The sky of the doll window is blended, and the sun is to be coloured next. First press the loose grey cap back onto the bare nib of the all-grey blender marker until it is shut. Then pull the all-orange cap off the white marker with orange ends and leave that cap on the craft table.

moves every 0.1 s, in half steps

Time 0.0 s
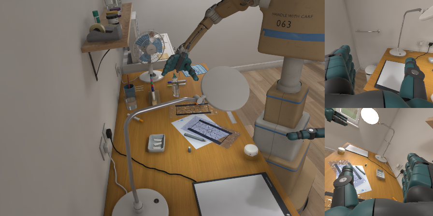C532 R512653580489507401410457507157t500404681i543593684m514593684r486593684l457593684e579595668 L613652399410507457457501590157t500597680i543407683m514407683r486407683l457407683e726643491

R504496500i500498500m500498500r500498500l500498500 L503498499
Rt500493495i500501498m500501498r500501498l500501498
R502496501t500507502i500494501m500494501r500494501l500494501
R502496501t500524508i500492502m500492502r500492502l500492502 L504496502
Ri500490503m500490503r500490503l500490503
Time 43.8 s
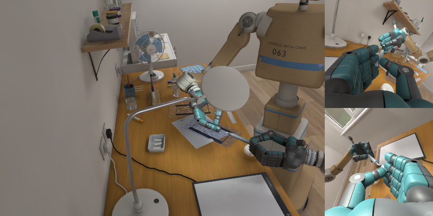C532 R546667467545544422419556485000t500508668i543527685m514527685r486527685l457527685e559665584 L578675438412496547544456579001t500516679i543489683m514489683r486489683l457489683e691671470

R511498494
hold
hold
R501496503
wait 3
R501498503
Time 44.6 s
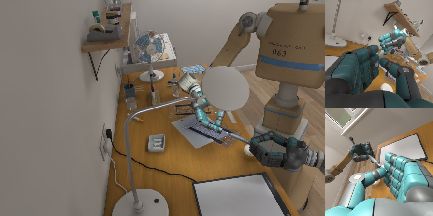C532 R547667466545544422419556485000t500508668i543527685m514527685r486527685l457527685e559665583 L578676438411495546543455578001t500516679i543489683m514489683r486489683l457489683e691671471

hold
hold
hold
R506496500
R509496499
R512498497500502500500
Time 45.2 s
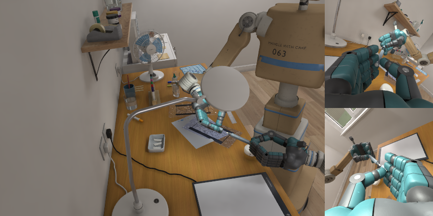C532 R547667466545544422419556485000t500508668i543527685m514527685r486527685l457527685e560666583 L578676438411495546543455578001t500516679i543489683m514489683r486489683l457489683e691671471

R512500497
R512500497
R512498497
R512498497
R512500497
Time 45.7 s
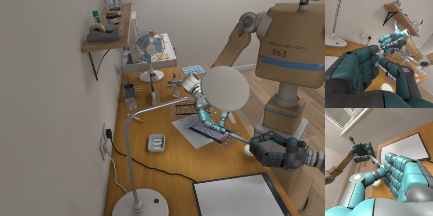C532 R550668465544544422418556486000t500508668i543527685m514527685r486527685l457527685e562667582 L578676438411495546543455578001t500516679i543489683m514489683r486489683l457489683e691671471

R512500497
R511498494
R511498494
R511498494
R510498496
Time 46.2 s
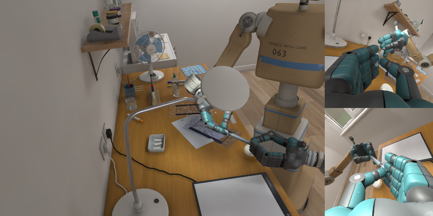C532 R553668463544544422418556486000t500508668i543527685m514527685r486527685l457527685e565669580 L578676438411495546543455578001t500516679i543489683m514489683r486489683l457489683e691671471

R510498496
R511498494
R511498494
R509498495
R507498499 L502496501
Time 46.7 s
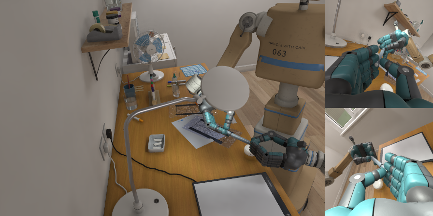C532 R555669461544544422418556486000t500508668i543527685m514527685r486527685l457527685e567670578 L578676438411495546543455578001t500515679i543489683m514489683r486489683l457489683e691671471

R504496500
hold
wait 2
R508498497
R511498494
R512498492
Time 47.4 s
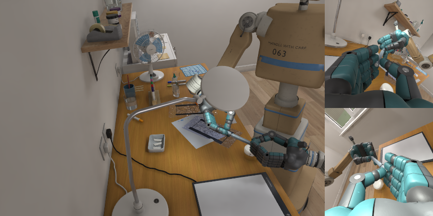C532 R555669461544544422418556486000t500508668i543527685m514527685r486527685l457527685e567670578 L578676438411495546543455578001t500515679i543489683m514489683r486489683l457489683e692671470

R511496494498500499500
R511496494
R513496495
R514496493
R514496493
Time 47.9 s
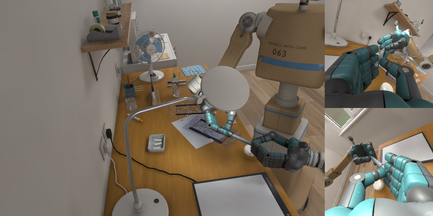C532 R556669460543545422418555487000t500508668i543527685m514527685r486527685l457527685e569670577 L579676437411495546543455578000t500515679i543489683m514489683r486489683l457489683e692671470

R514496493
R515496491
hold
hold
R515494491
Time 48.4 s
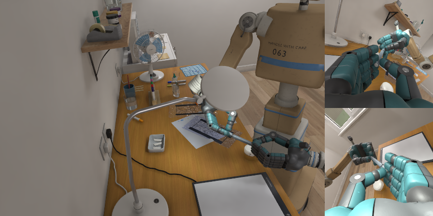C532 R557669460542545422418555487000t500509667i543528685m514528685r486528685l457527685e569671577 L579676437411496546543455579000t500515679i543489683m514489683r486489683l457489683e692671470

hold
R515496491 L491492511501500503500
R515496491t500507497
hold
hold
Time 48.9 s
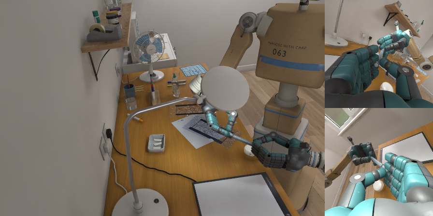C532 R557669459542545421417555488000t500509668i543528685m514528685r486528685l457528685e570671576 L580676437411495545542455579000t500515679i543489683m514489683r486489683l457489683e693671470

R501496503500500500500
R495494507497498497500
R494492508t500506497
hold
hold
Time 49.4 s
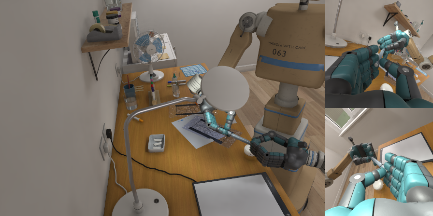C532 R555669461543544421418556487000t500508668i543527685m514527685r486527685l457527685e568670578 L578676438411495546543455578000t500515679i543489683m514489683r486489683l457489683e692671471

hold
R504496500
R505496504
R506498507
R505500504
R502502501
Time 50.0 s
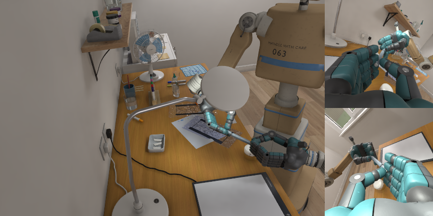C532 R556669462543544421418556487000t500508668i543527685m514527685r486527685l457527685e568670579 L578676438411495546543455578000t500515679i543489683m514489683r486489683l457489683e692671471

R500502496
R496498494
R498492495
R499490497
R503490499
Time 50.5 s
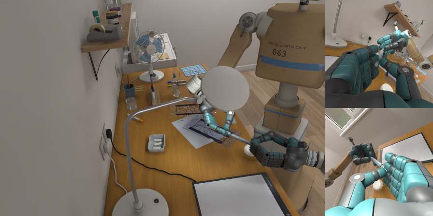C532 R555669461543544421418556486000t500508668i543527685m514527685r486527685l457527685e567670578 L578676438411495546543455578000t500515679i543489683m514489683r486489683l457489683e692671471

R504490502
R506492507
R507496509
R505500509
R504502506
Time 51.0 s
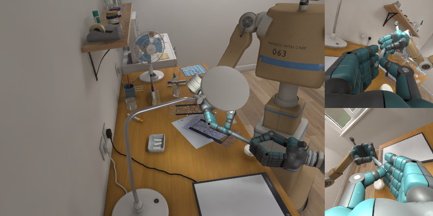C532 R556668462543544421418556486000t500508668i543527685m514527685r486527685l457527685e568670579 L578676438411494546543455578000t500515679i543489683m514489683r486489683l457489683e691671471

R500502500
R500498496
R499496497
hold
hold
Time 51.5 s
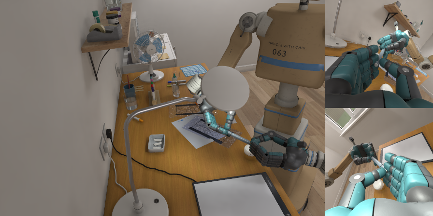C532 R555669461543544421418556486000t500508668i543527685m514527685r486527685l457527685e568670578 L578676438411494546543455578000t500515679i543489683m514489683r486489683l457489683e691671471

hold
R504498500
R509498495
R511498494
R511496494
R511496494
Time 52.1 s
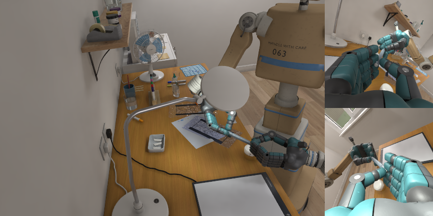C532 R556669460543544421418556487000t500508668i543527685m514527685r486527685l457527685e569671577 L578676438411495546543455578000t500515679i543489683m514489683r486489683l457489683e692671471

R511498494
R511498494
R511498494
R514496493
R514496493
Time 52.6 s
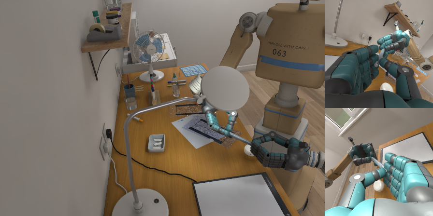C532 R557669459542545421418555487000t500508668i543527685m514527685r486527685l457527685e570671576 L579676437411495545543455578000t500514678i543489683m514489683r486489683l457489683e692671471

R514496493
hold
R514498493
R515498491
hold
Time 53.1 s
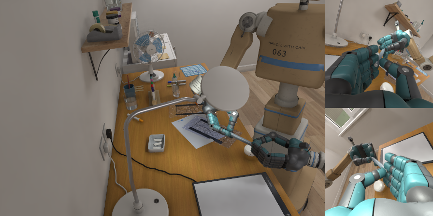C532 R558669459542545421418555487000t500508667i543527685m514527685r486527685l457527685e571671576 L579676437411495545542455579000t500514678i543489683m514489683r486489683l457489683e693671470

R515496491
hold
hold
hold
R498494504499498497500
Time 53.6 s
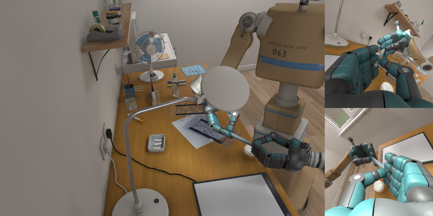C532 R558669459542545421418555487000t500508667i543527685m514527685r486527685l457527685e571671576 L580677437411495545542455579000t500514678i543489683m514489683r486489683l457489683e693671470

R496494505
R499496502
R504496500499498497500
hold
R505496498498498499500
hold
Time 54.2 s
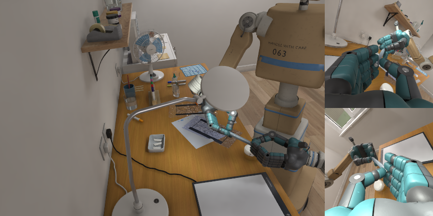C532 R557669460543544421418556486000t500508668i543527685m514527685r486527685l457527685e569671577 L579676438411495546543455578000t500514678i543489683m514489683r486489683l457489683e692671471

hold
Rt500502499i500509500m500509500r500509500l500509500
Ri500512502m500512502r500512502l500512502
Ri500514502m500514502r500514502l500514502
Ri500514502m500514502r500514502l500514502
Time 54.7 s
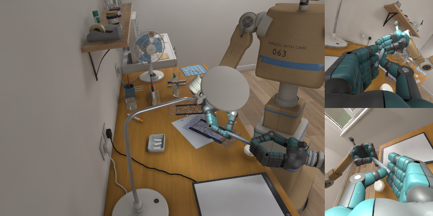C532 R557669459544544421418556486004t500509667i543539687m514539687r486539687l457539687e569671576 L578676438411494546543455578000t500515679i543489683m514489683r486489683l457489683e692671471

Ri500513501m500513501r500513501l500512501
Ri500509499m500509499r500509499l500509499
Rt500501499i500507498m500507498r500507498l500507498
Ri500506498m500506498r500506498l500506498
Ri500504499l500504499
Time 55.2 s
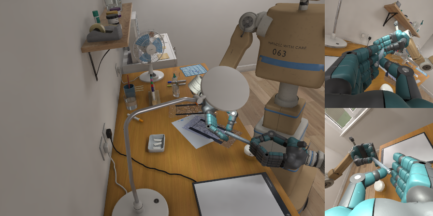C532 R558669459544544421418556486017t500510666i543553686m514553686r486553686l457553686e570671576 L578676438411495546543455578000t500515679i543489683m514489683r486489683l457489683e691671471

hold
hold
hold
R475494522t500501499 L501494503494502500500
R454490542498496506500 L498492506489504500500
R457490540488484528500 L492490510483508499500
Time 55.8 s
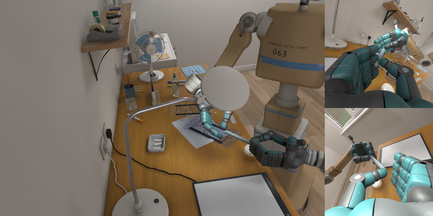C532 R551668464544544422417552483018t500510666i543554685m514554685r486554685l457554686e565669581 L577675439412497548545459580000t500515679i543489683m514489683r486489683l457489683e691671470

R477494525478470552500i500500499l500500499 L491490511479510498500
R485494520473462565500m500500499r500500499 L492488508477510499500
R485492526472460566500t500501500 L495490507477508499500
R478490536470460566500i500500499m500500499r500500499l500500499 L494490508478508500500
R474490541471458564500 L494488510479508498500
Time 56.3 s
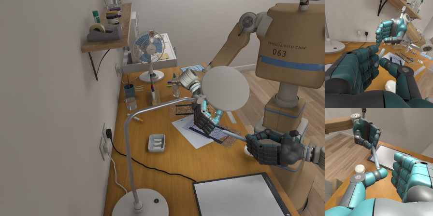C532 R545667472542550425416491447017t500511666i543554684m514554684r486554684l457554684e558665586 L575674441416509554551476583000t500515679i543489683m514489683r486489683l457489683e687668467

R473490543473458565500 L494488508479508498500
R474490541473458565500 L495490507479510498500
R479490535474456563500 L494490504480508500500
R483492525475454563500 L494490504481508499500
R492494514475454563500 L496490505479508498500
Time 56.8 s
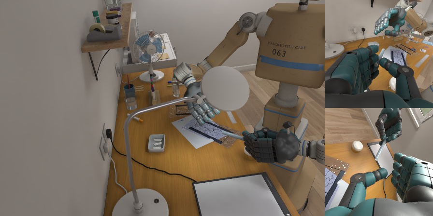C532 R539665481540557428465437430017t500511666i543554684m514554684r486554684l457554684e551659594 L573672442421521558557490582000t500515679i543489683m514489683r486489683l457489683e684666464

R498496506474452563500 L496488505478508500500
R502498501474450563500 L498492506479508498500
R503498499476450562500 L496490505479506498500
R504498495476450562500 L494488504479506498500
R508500490474450561500 L496490505479506498500
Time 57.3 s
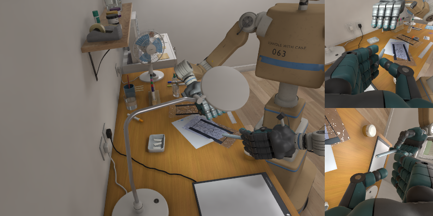C532 R539666480538563432538423449017t500511666i543554684m514554684r486554684l457554684e551658591 L571670443425534557562505578000t500515679i543489683m514489683r486489683l457489683e680663463

R516504478475448559500 L497490503479506498500
R524506469478448558500 L497490503479508498500
R528506460478448558500 L496488500481508499500
R529506456478448558500 L497490501481506499500
R530506459479446556500 L497490501479504498500
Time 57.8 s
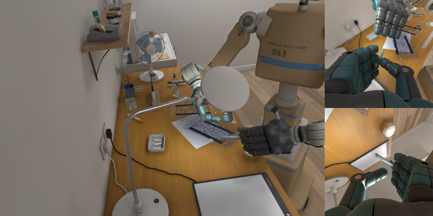C532 R545669471535569436588452496017t500511666i543554684m514554684r486554684l457554684e556662579 L569669444429546554567518572000t500515679i543489683m514489683r486489683l457489683e676661462

R529504462480444557500 L497488503479504498500
R521504470481444555500 L497488503479506498500
R516502478480444552500 L497488501481506499500
R508500490482450547500 L496490498484504497500
R504498495486458539500 L497490501486502498500
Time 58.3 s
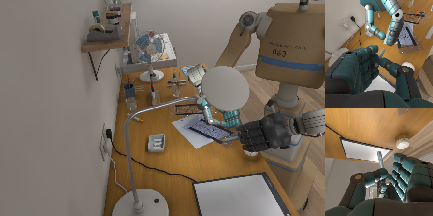C532 R549671465531574440588500547017t500511666i543554684m514554684r486554684l457554684e562664567 L568667443433556548570529565000t500515679i543489683m514489683r486489683l457489683e672660462

R500504489491470527500 L499490502487502499500
R499512482496484516500 L499492502490502498500
R501510487497494507500
R502502494
hold
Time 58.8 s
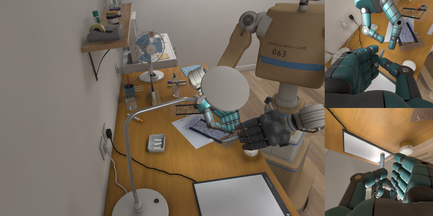C532 R548673462530575441582511556017t500511666i543554684m514554684r486554684l457554684e564664564 L567667443434560545571532563000t500515679i543489683m514489683r486489683l457489683e671659463

hold
hold
R502504490499500497500
R503512477
R504516469497500497500
R504516469497502497500
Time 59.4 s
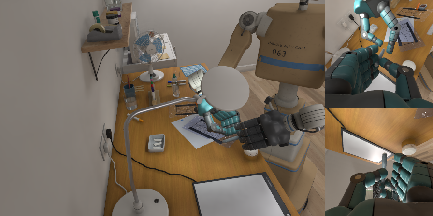C532 R548676457532574440582510556017t500511666i543554684m514554684r486554684l457554684e565663561 L567667443434560545571532563000t500515679i543489683m514489683r486489683l457489683e671659463

R506516474
R508512482
R507508488
R508506492
hold
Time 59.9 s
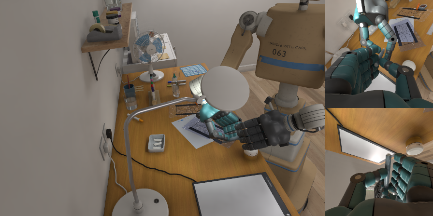C532 R550680452532573440583510556017t500511666i543554684m514554684r486554684l457554684e568664557 L567667443434560545571532563000t500515679i543489683m514489683r486489683l457489683e671659463

hold
hold
Ri500492500m500492500r500492500l500492500
hold
R504498502i500493500m500493500r500493500l500493500
